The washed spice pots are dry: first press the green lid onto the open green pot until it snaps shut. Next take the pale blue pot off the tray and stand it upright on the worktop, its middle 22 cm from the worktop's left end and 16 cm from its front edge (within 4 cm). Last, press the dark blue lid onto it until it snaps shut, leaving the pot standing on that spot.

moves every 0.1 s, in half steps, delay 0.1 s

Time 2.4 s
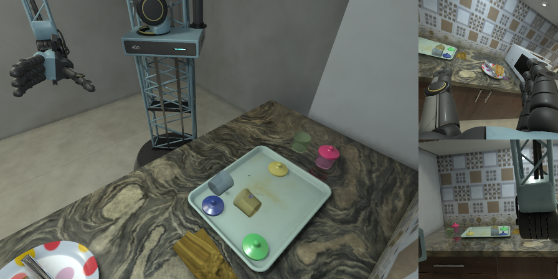C541 R382579406546508411417468454152t500408676i530590678m500590678r470590678e351463502

hold
Ri500503499r500503499
Ri500513494r500513494
Ri500520490r500520490
Ri500528483r500528483
Ri500521485r500521485
Ri500511491r500511491
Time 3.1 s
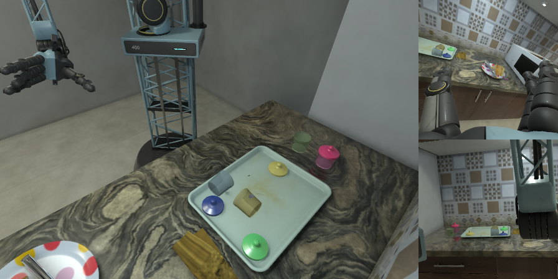C541 R382579406546508411417468454152t500407676i530619662m500590678r470619662e351463502

Ri500505496r500505496
hold
Ri500507494r500507494
R513502491502500501500t500504500m500497500
R533506478508500503500t500507500m500493500
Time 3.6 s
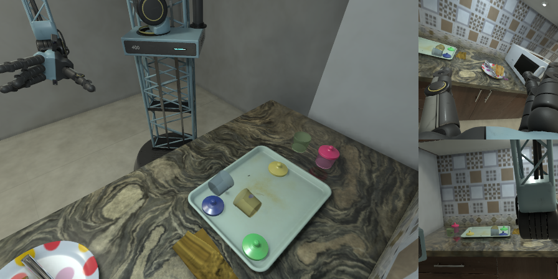C541 R383579406546508411417468454152t500408676i530623658m500589678r470623658e351463502

R557510463513500506500t500510500m500490500
R576514452517500506500t500510500m500490500
R587516446519500507500t500510499m500490499
R589518443519500507500t500508499m500490499
R591516444519500507500t500507500m500490500
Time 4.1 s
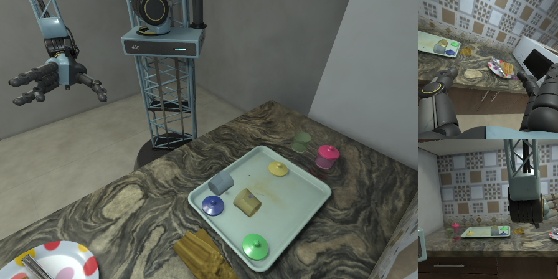C541 R403583392545523414419471449126t500423676i530625657m500573678r470625657e364458490

R589516443521500509500t500506500m500490500
R589516443521500509500t500507500m500489500e565482458
R589516443521500509500t500507500m500488500e562486459
R588516445521500509500t500508499m500488500e566488457
R588516445520500510500t500508499m500489500e569490456
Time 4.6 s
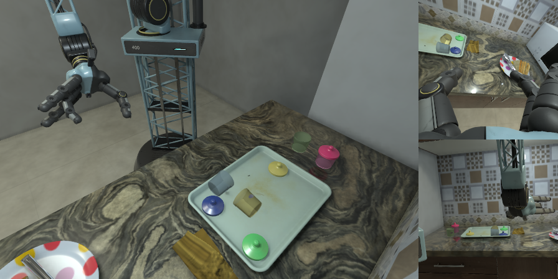C541 R428589377544542420421475444100t500433676i530625657m500556678r470625657e380455477

R589516443518500509500t500509500m500489500e570494457
R587516442519500507500t500509500m500489500e570498457
R587516442521502509500t500509500m500488500e570500457
R589516443520502510500t500509500m500488500e569504456
R589518443520500510500t500509500m500488500e569510456
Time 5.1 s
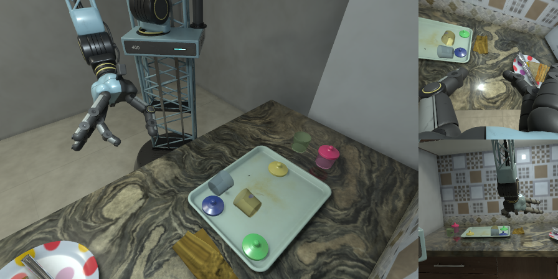C541 R452594361540559429422480440071t500445676i530625657m500539678r470625657e398455465

R587518442519500507500t500510500m500488500
R587516442519500507500t500511500m500495500
R589516443519500507500t500512500m500495500
R589516443519500507500t500512500
R587518442518500509500t500512500
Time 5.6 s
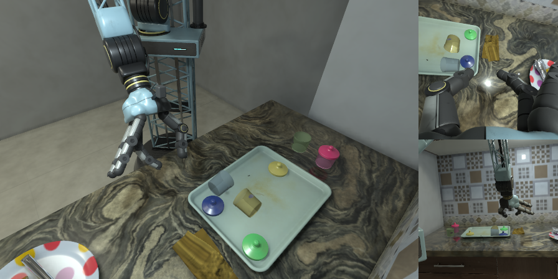C541 R476599345536573442424487436045t500460676i530625657m500528678r470625657e416462452

R588518440518500509500t500508500e559542450
R588516440518500509500t500506498i500499501m500489497r500499501
R588516437522500510500t500501500i500500499m500499500r500500499
R585520438524500511500t500503500
R582524443522500510500t500504499i500500499m500497499r500500499e549588439
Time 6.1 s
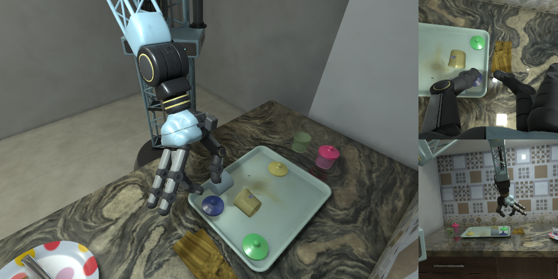C541 R500604329529586458425494434033t500468675i530622660m500524677r470622660e425480436

R578530448519500507500t500510497i500499501m500486495r500499501
R569542452516500505500t500501501i500505496m500503501r500505496
R555554455513500506500t500500501i500505496r500505496
R540554467509500504500i500505496m500510503r500505496
R525542480505500503500e524564477
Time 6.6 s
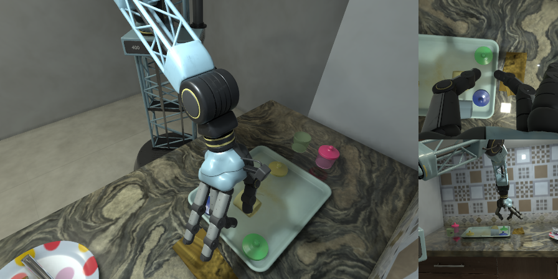C541 R517617317524593473425500433030t500472675i530623658m500525678r470623658e440506422

R508522491502500501500e504538486
R499508497i500502498r500502498
hold
hold
hold
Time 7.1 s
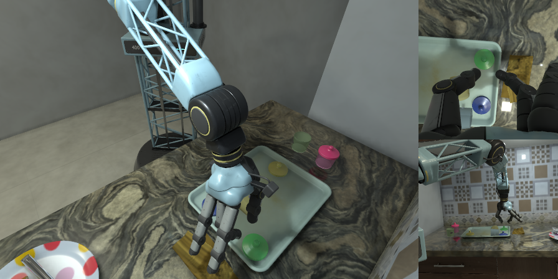C541 R519620315524594474425500433031t500472675i530623659m500526678r470623659e441511421

hold
R500498500
hold
R498498499
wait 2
R503502499t500499500i500502498r500502498
R517512492m500499500
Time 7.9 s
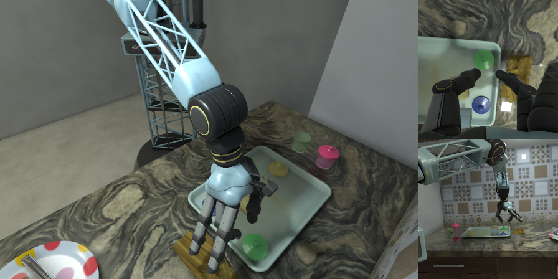C541 R518620315524594474425500433031t500472675i530623659m500526678r470623659e441511421

R533524486502500501500t500502500i500501499m500495499r500501499
R537536483t500501500i500502498m500499500r500502498
R530538483t500504500m500496500
R515536491t500504500m500496500
R508532495
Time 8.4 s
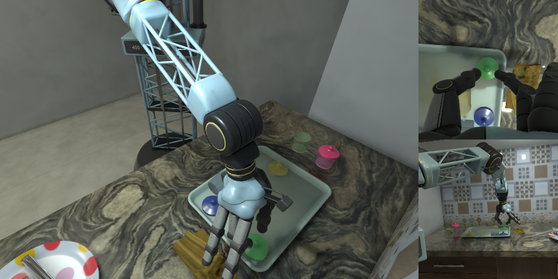C541 R526627311523594475425501433026t500473675i530622660m500523678r470622660e449523418

R503520499t500504500m500495500
R500510500t500504500m500496500
Rm500496500
R499502502t500504500m500496500
R500502500t500504500m500496500
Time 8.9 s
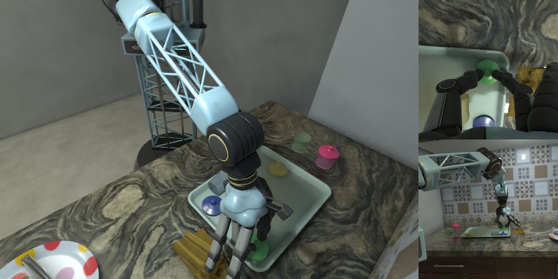C541 R526631311523594474425500433015t500479675i530621660m500517678r470621660e449525418

Rm500496500
Rt500502499m500495498
Rt500506497i500499500m500489495r500499500
R499496502t500510496i500495504m500483492r500495504
R501476503t500511496i500493506m500482492r500493506
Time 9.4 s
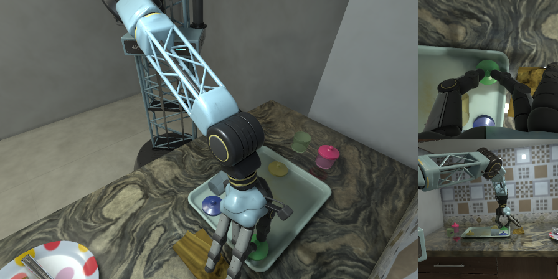C541 R526632311523594474425500433010t500481675i530619662m500514677r470619662e449525418

R503452507498502499500t500512496i500494504m500481492r500494504
R512432522498504499500i500495503r500495503e499434516
R522422543498506499500i500496503r500496503e504412524
R536434566498510499500i500492505r500492505e510404533
R542458582497514501500e523406538
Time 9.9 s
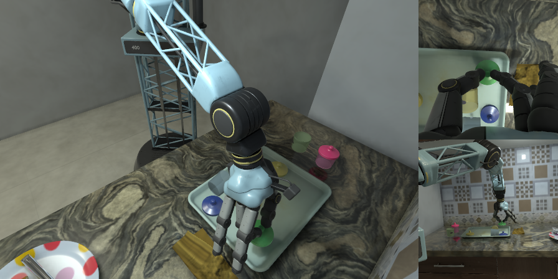C541 R530616318523593472423500437009t500482675i530610669m500514677r470610669e449506423

R547480590497514501500i500497501r500497501e535416542
R550492592498512499500i500498501r500498501e543426544
R549496593498512499500i500497502r500497502e550434544
R549496593498510499500i500495503r500495503e555438547
R549498593498510499500i500497501r500497501e560444551
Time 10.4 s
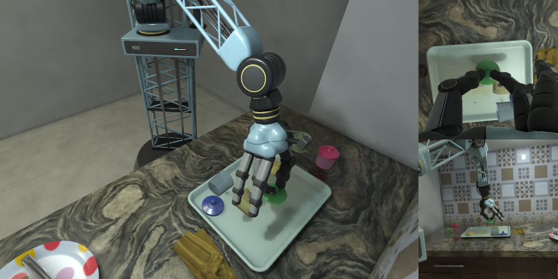C541 R543612342521592466415499447009t500482675i530602673m500514677r470602673e461485436

R549500593498510499500e565450554
R549498593498510499500i500499500r500499500e569452559
R549498593497510501500i500496501r500496501
R549498593497510501500
R549498593500512500500
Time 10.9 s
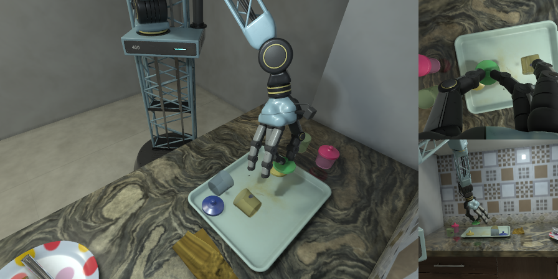C541 R557612368518591462411499455009t500482675i530597675m500514677r470597675e480472452

R548498592500512500500e572472573
R548498592497510501500e575474579
R551500595497510501500e569478578
R549500591497512501500e564484574
R546500587496514500500e554490563
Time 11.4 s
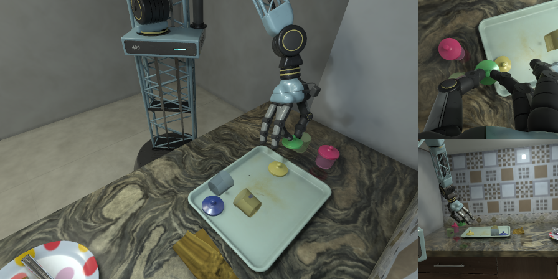C541 R571612393515590458406500465009t500482675i530595676m500514677r470595676e499466473

R546502584496516500500
R539506568498512499500
R532510554498508499500
R522516533498506499500
R516520520500506500500
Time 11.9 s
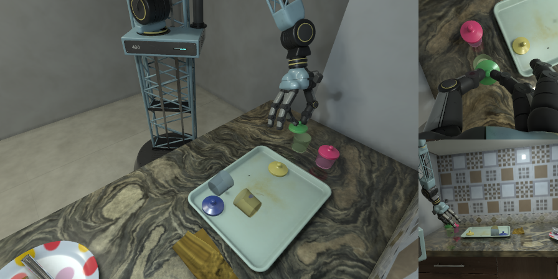C541 R581613412512588454403500475009t500482675i530595676m500514677r470595676e510466485

R509516508
hold
hold
R500498500498500499500
hold
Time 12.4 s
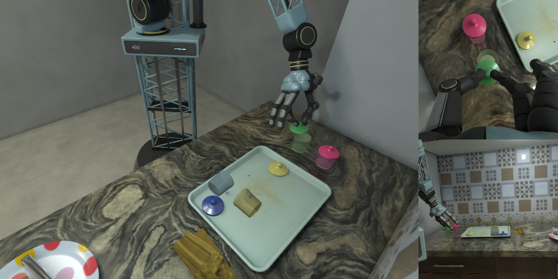C541 R583616413511588454403500478009t500482675i530595676m500514677r470595676e512467486

hold
R500500488496500502500
R503504476495500504500
R508506472495500504500
R508504472493500503500
